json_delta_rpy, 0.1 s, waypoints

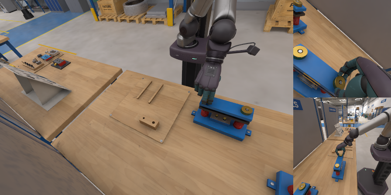R 508 278 135, 0 0 -100, 100 9 0, 25, tips 15 26 124, 24 67 125, 6 66 125, -10 40 64, -21 39 57. Base. Camera 905 339 575, -48 -48 -73, -56 81 -17

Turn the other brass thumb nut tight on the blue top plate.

{"arm": {"position": {"x": 0.3, "y": -0.2, "z": 0.0}, "rotation": {"roll": 0.1, "pitch": -0.1, "yaw": -15.0}, "grip": 0.11, "thumb": {"thumb_x": 4.3, "thumb_y": 33.4, "thumb_z": -13.5}, "index": {"index_x": -2.4, "index_y": -17.2, "index_z": -5.9}, "middle": {"middle_x": -0.7, "middle_y": -17.0, "middle_z": -6.9}, "ring": {"ring_x": 0.0, "ring_y": 0.1, "ring_z": -3.0}, "little": {"little_x": 0.2, "little_y": 0.4, "little_z": -2.8}}, "base": {"forward": -0.1, "left": -0.2, "turn_left": 0.0}}
